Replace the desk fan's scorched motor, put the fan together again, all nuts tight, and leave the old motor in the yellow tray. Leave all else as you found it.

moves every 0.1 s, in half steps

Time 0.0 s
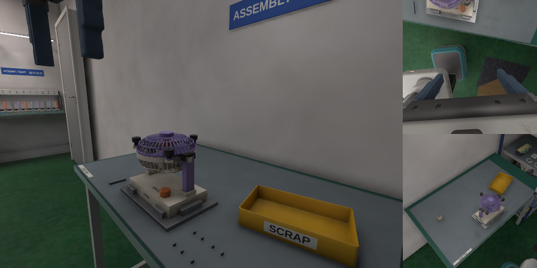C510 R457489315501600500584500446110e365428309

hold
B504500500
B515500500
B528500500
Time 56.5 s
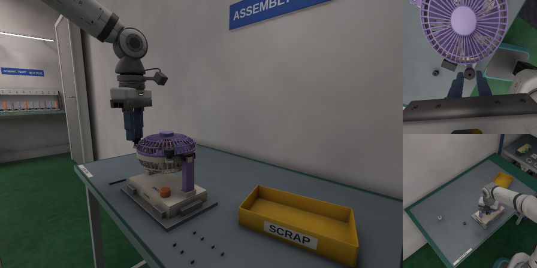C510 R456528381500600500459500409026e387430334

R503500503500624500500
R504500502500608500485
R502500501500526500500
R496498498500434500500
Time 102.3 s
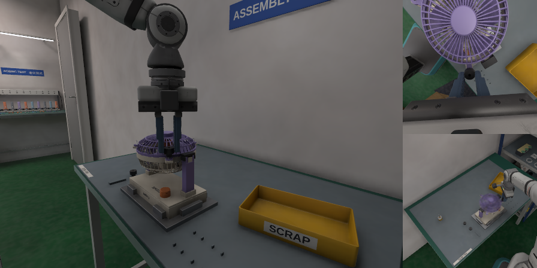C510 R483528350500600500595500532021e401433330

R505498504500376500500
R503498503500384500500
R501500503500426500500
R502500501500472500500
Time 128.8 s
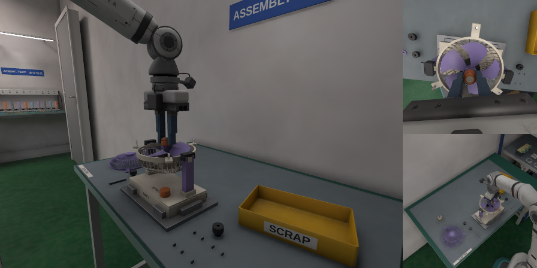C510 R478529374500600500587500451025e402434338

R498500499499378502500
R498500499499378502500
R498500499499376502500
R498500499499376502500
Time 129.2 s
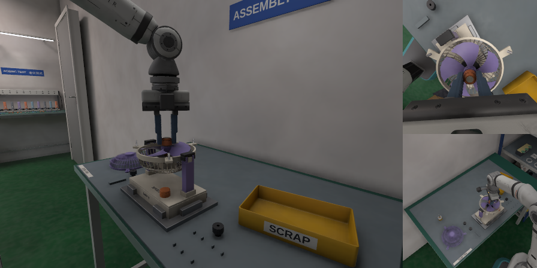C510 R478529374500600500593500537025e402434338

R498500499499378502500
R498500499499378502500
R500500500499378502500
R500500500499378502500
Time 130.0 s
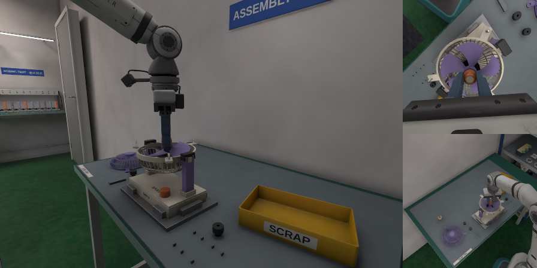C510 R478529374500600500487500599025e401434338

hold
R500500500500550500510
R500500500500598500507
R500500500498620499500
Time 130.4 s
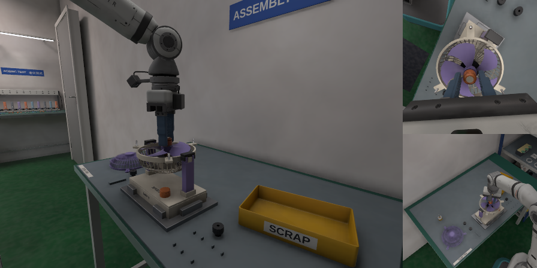C510 R478529374500600500531500595035e401434338

R500498500498622499500
R500498500500624500500
R500500500500624500500
R500500500500622500500
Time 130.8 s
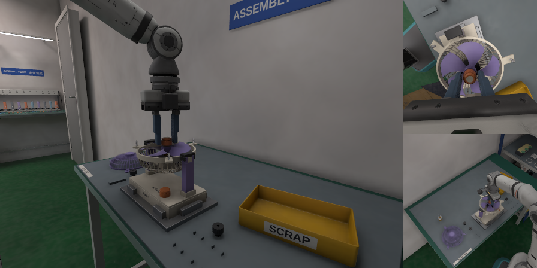C510 R478529374500600500593500535032e402434338

R500500500500622500500
R498500499500622500500
R498500499498622499500
R500500500498622499500
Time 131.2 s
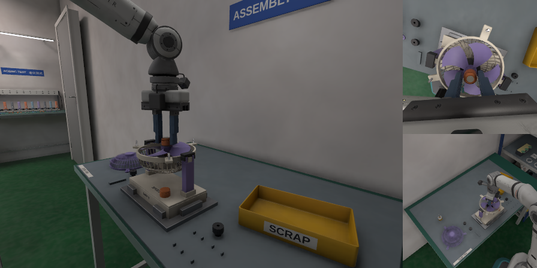C510 R478529374500600500587500450032e401434338

R500498500500622500500
R500500500500624500500
R500500500500624500500
R500500500500622500500
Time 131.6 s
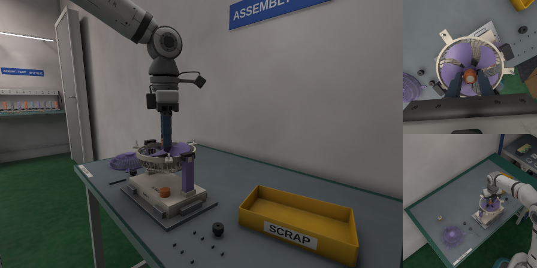C510 R478529374500600500516500401032e402434338

R500500500500622500500
R500500500498622499500
R500500500498622499500
R500498500500622500500
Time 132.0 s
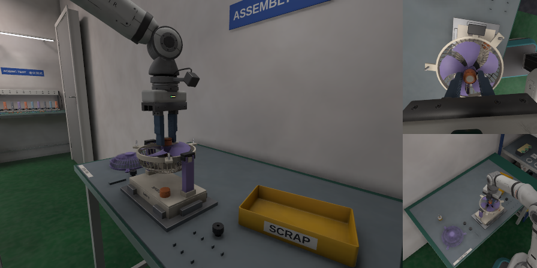C510 R478529374500600500434500425032e402434338

R500498500501622498500
R500500500499624497500
R500500500498624499500
R500500500500622500500
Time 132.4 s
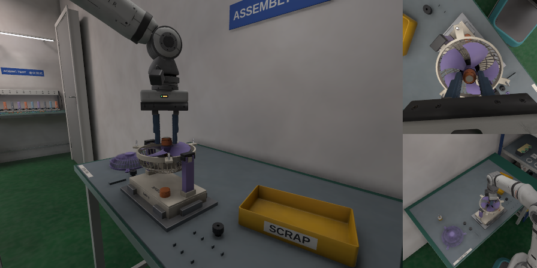C510 R478529374500600500400500504032e402434338

R501500498500622500500
R500500500501622498500
R500500500501606498484
R500500500500524500500
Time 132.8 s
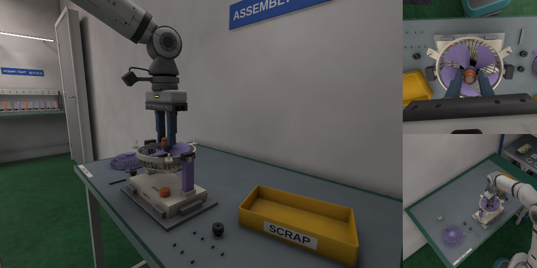C510 R478529374500600500431500572029e401434338

R500498500500434500500
R500500500500388500500
R499500502500378500500
R499500502499378502500
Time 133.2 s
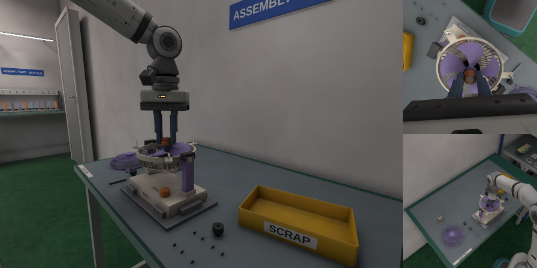C510 R478529374500600500400500503025e401434338

R499500502500376500500
R499500502502376501500
R499500502499378502500
R497500501499378502500
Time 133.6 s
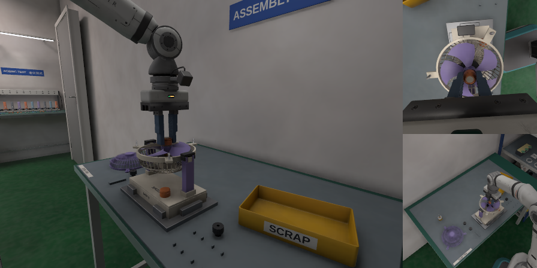C510 R478529374501600500434500424025e401434338

R497500501501378503500
R497500501499378502500
R497500501499378502500
R498500499499376502500
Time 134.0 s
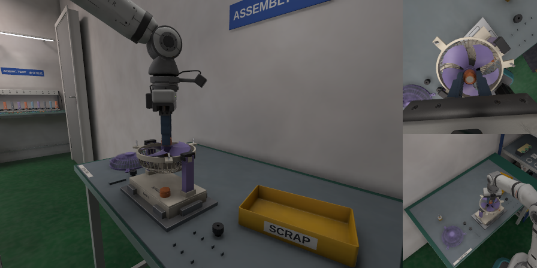C510 R478529374501600500517500401025e401434338

R498500499499376502500
R498500499499378502500
R498500499499378502500
R498500499499378502500
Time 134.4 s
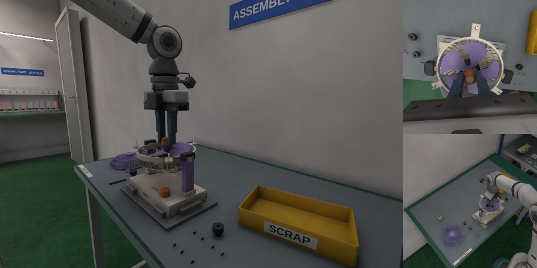C510 R478529374500600500587500451025e401434338

R498500499499378502500
R498500499499378502500
R498500499499376502500
R498500499499376502500
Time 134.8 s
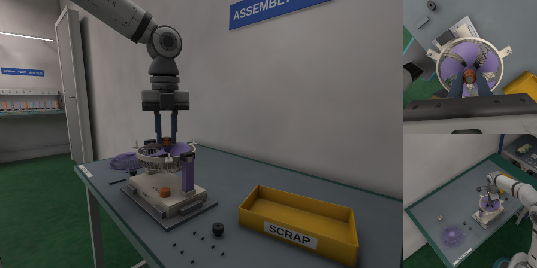C510 R478529374500600500593500537025e401434338

R498500499499378502500
R498500499499378502500
R500500500499378502500
R500500500499378502500
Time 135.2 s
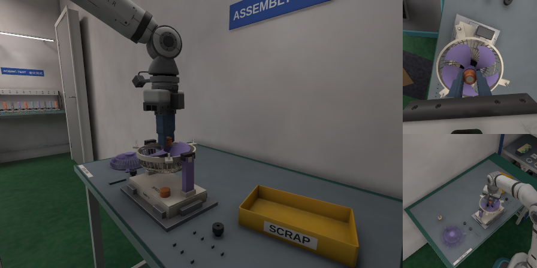C510 R478529374500600500531500595025e401434338

R500500500499394502510
R500500500500474500507
R500500500498564499500
R500498500498612499500
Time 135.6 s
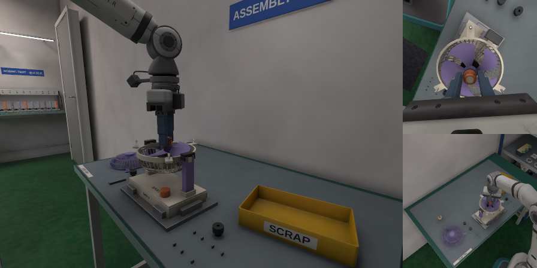C510 R478529374500600500531500595032e401434338

R500498500500622500500
R500500500500624500500
R499500497500624500500
R500500500500622500500
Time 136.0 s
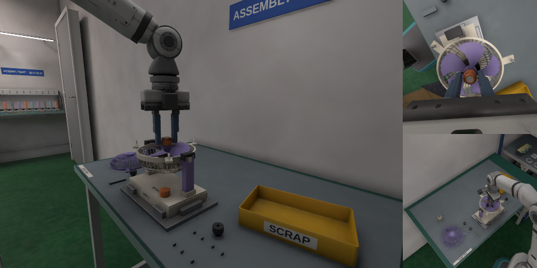C510 R478529374500600500593500536032e401434338

R500500500500622500500
R500500500498622499500
R500500500498622499500
R500498500500622500500
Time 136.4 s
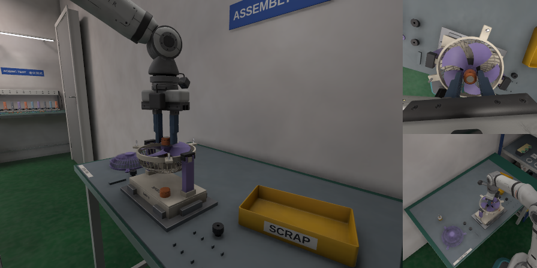C510 R478529374500600500587500450032e401434338

R500498500500622500500
R500500500500624500500
R500500500500624500500
R500500500500622500500
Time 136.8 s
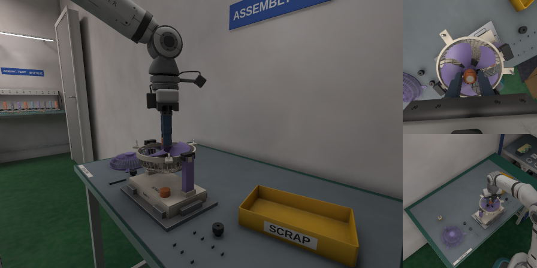C510 R478529374500600500516500401032e402434338

R500500500500622500500
R500500500498622499500
R500500500498622499500
R500500500500622500500
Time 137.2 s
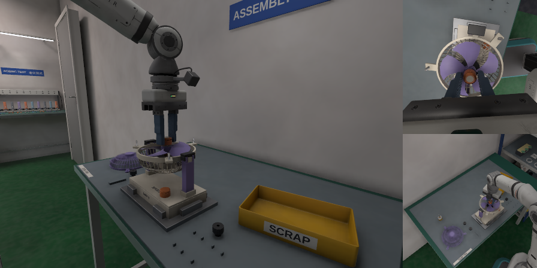C510 R478529374500600500434500425032e402434338

R500500500501622498500
R500500500499622497500
R498498499498622499500
R500498500500624500500
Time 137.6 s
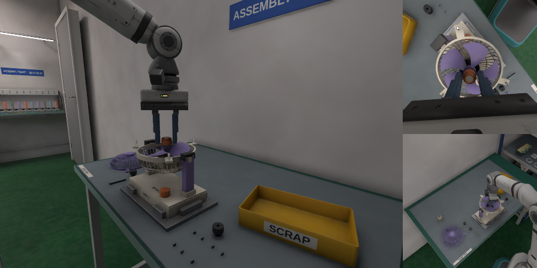C510 R478529374500600500400500503032e401434338

R501500498500624500500
R500500500500622500500
R500500500501614498500
R500500500499574497500
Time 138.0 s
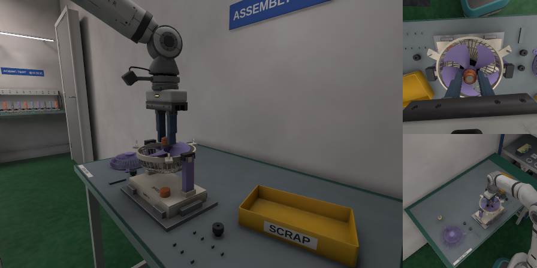C510 R478529374500600500435500576032e401434338

hold
R500500500500504500500
hold
R500498500500492500485
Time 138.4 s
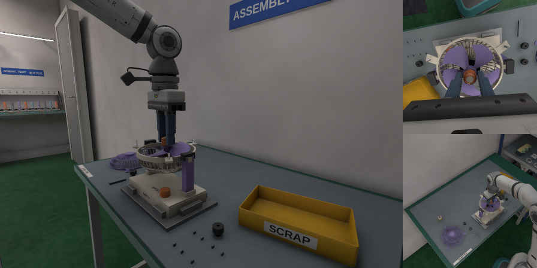C510 R478529374500600500439500579032e401434338

R500500500500450500500
R500500500499406502500
R500500500499382502500
R499498502502378501500
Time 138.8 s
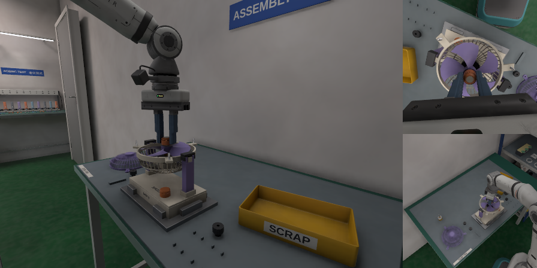C510 R478529374500600500403500525025e402434338

R500498500502378501500
R499498502501378503500
R499498502499376502500
R497498501501376503500
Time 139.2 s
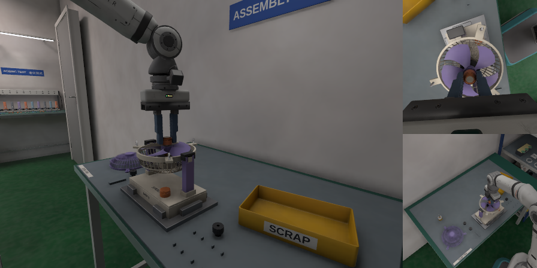C510 R478529374501600500420500440025e401434338

R498498499501378503500
R498498499499378502500
R497498501499378502500
R498498499499378502500
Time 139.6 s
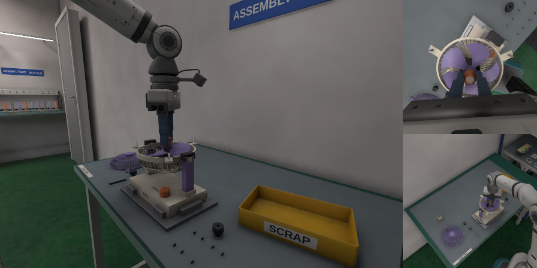C510 R478529374501600500495501400025e401434338

R498498499499378502500
R498498499499376502500
R498498499499376502500
R498498499499378502500
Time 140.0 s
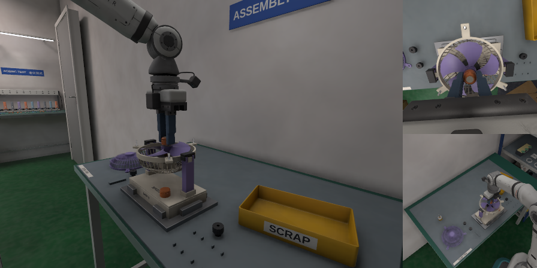C510 R478529374500600501574500433025e401434338

R498498499499378502500
R498498499499378502500
R498498499500378500500
R498498499500376500500
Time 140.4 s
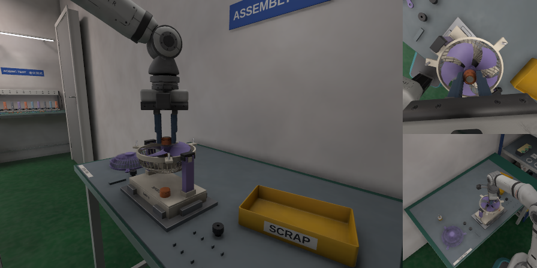C510 R478529374500600500599500515025e401434338

R498498499499376502500
R500498500499378502500
R500498500500378500500
R500498500499378502500
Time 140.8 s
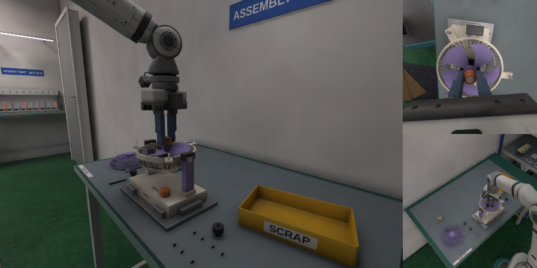C510 R478529374500600500551500586025e401434338

R500498500499378502500
R500498500499394502510
R498500499500474500507
R498500499500564500500
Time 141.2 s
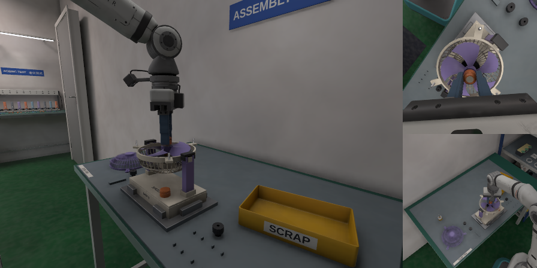C510 R478529374501600500511500599029e401434338

R500498500500612500500
R500500500500622500500
R500500500500624500500
R500500500500624500500
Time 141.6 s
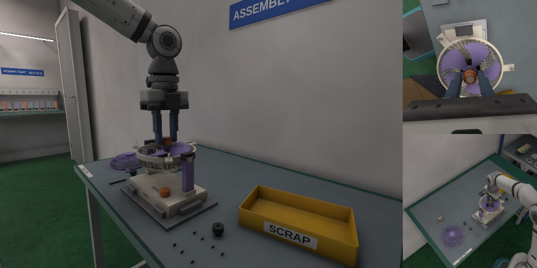C510 R478528374500600500583500555032e401434338

R500500500500622500500
R500500500499622502500
R500498500500622500500
R500500500498622499500
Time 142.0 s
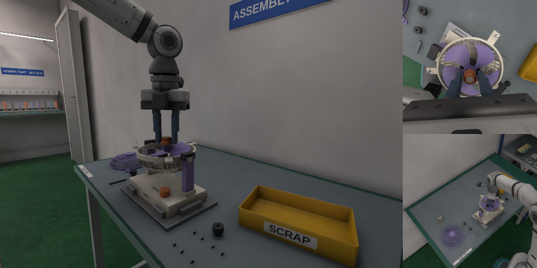C510 R478529374500600500596500471032e401434338

R498500499498622499500
R500500500500622500500
R501500498500624500500
R500500500500624500500
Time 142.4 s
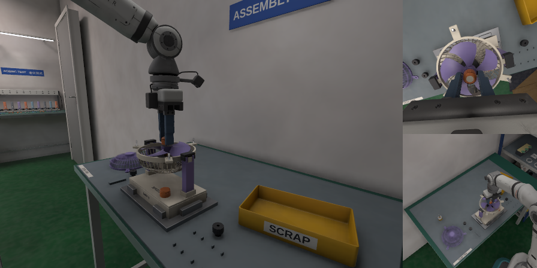C510 R478529374500600500537500407032e401434338

R500500500500622500500
R500498500500622500500
R500498500500622500500
R500500500498622499500
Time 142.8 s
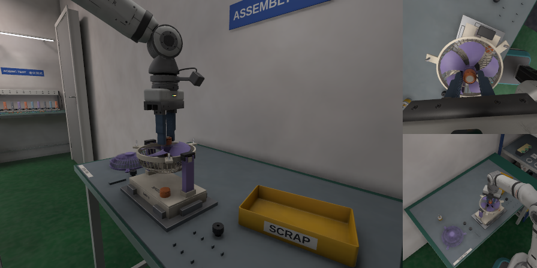C510 R478528374500600500452500412032e401434338

R500500500498622499500
R500500500500622500500
R500500500501624498500
R500500500499624497500
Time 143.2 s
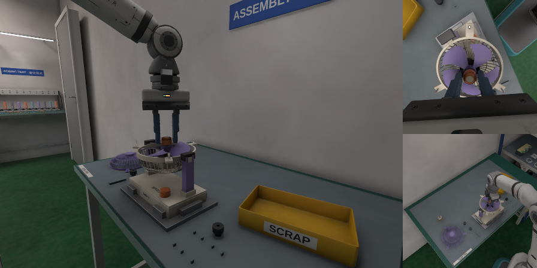C510 R478529374500600500402500482032e401434338

R500500500498622499500
R500500500500622500500
R500500500500622500500
R498498499500606500484
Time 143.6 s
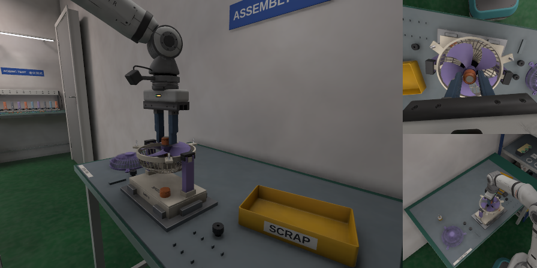C510 R478529374500600500423500564032e402434338

R500498500500524500500
R500498500500436500500
R500500500500388500500
R500500500500378500500
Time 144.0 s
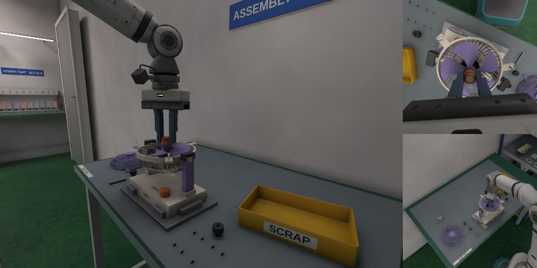C510 R478528374500600500403500525025e401434338

R500500500502376501500
R500500500502376501500
R500500500500378500500
R500498500500378500500
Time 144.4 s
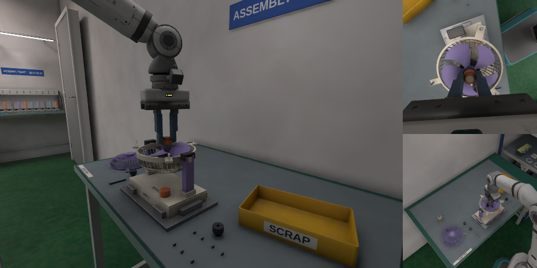C510 R478528374500600500419500441025e401434338

R500498500501378503500
R498498499501378503500
R498498499500378500500
R498498499500376500500
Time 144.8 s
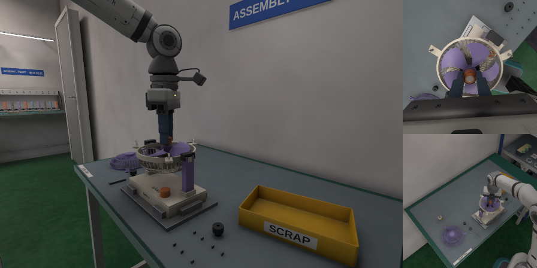C510 R478528374501600500495500400025e401434337

R498498499499376502500
R498498499499378502500
R498498499499378502500
R498498499499378502500
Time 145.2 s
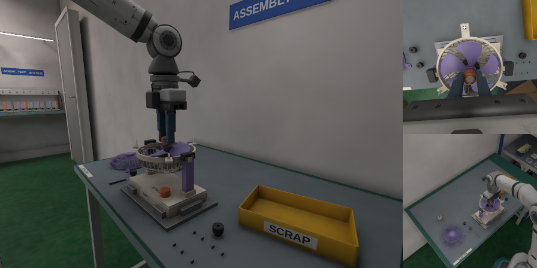C510 R478528374500600500574500433025e401434338

R498498499499378502500
R498498499499376502500
R500500500499376502500
R500500500502378501500
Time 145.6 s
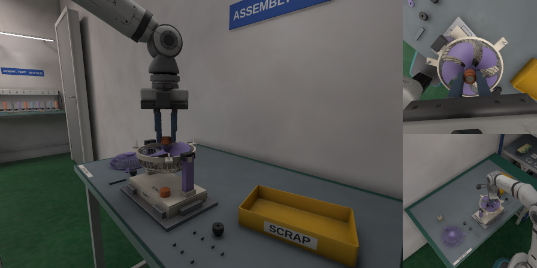C510 R478528374500600499599500516024e401434338

R500498500502378501500
R500498500500378500500
R500498500500378500500
R500498500500378500500
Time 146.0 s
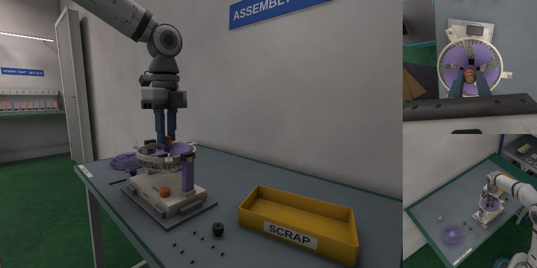C510 R478528374500600500551500586024e401434338

R500498500502378501500
R500498500502386501500
R500498500500426500500
R500498500500470500500
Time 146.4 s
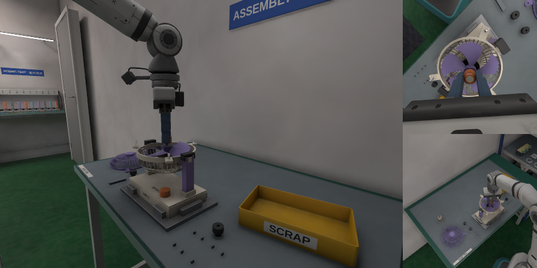C510 R478528374500600500488500599024e401434338

hold
hold
R500476500500506500500
R499450502500516500500
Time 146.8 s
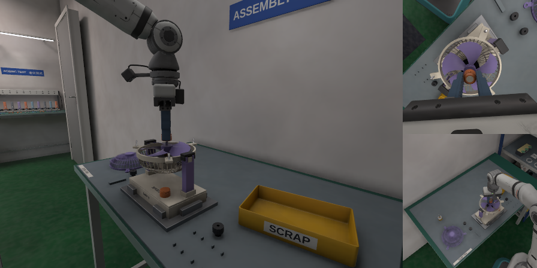C510 R478524374500600500490500599024e401433337

R496420514500540500500
R491406531500568500500
R480418563498584499500
R470444594498590499500
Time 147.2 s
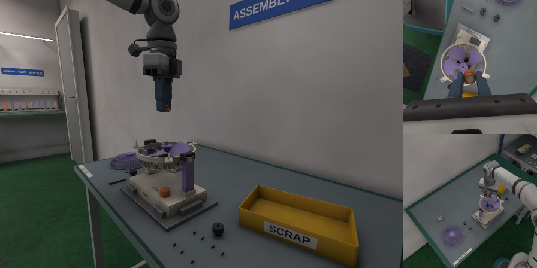C510 R475507383501600500538500592024e396432337

R463482615500592500500
R462512618500594500500
R461544614502594501500
R467566605502596501500
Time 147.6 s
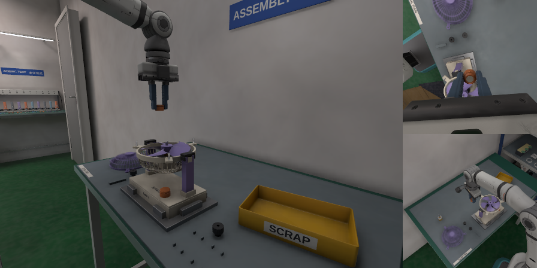C510 R467511407500600500588500548024e398435347

R472590588500596500500
R477606571501596498500
R481620551501596498500
R487624536503594499500
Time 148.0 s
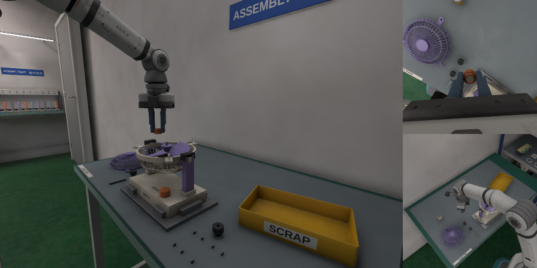C510 R463534421500600499598500481024e403440358

R493628523502594501500
R495626513500592500500
R496610505500572500500
R497588501501548498500
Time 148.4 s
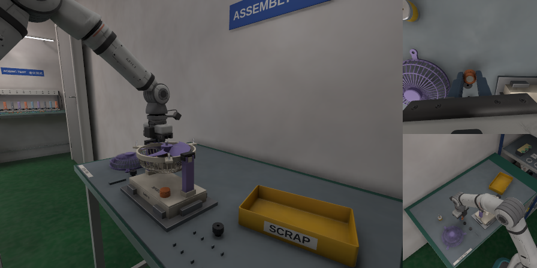C510 R462559424499600500572500431024e410447367

R498558499501524498500
R500534500
R500514500500502500500
hold
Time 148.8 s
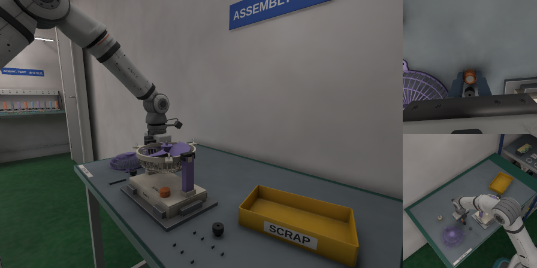C510 R462565424500600500567500425025e413450370

hold
R500500500500500500500
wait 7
R500500500500500500510
R500500500500500500509
hold
hold
